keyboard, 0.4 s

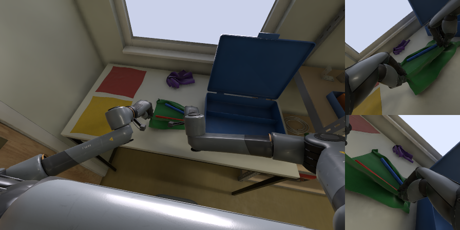R 73 637 396, -2 99 11, 13 -11 99, 0, tips 15 41 123, 24 49 124, 6 50 126, -13 47 121. L -114 610 407, 15 98 16, -37 20 -91, 0, tips 16 -43 123, 24 -51 125, 6 -49 125, -13 -47 121. Base. Head 10 56. Camera 1475, 0 83 56, 100 0 0

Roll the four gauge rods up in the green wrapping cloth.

R> d1 r7 w3 l1 L> d1 f2 w4 k1 q3 j2
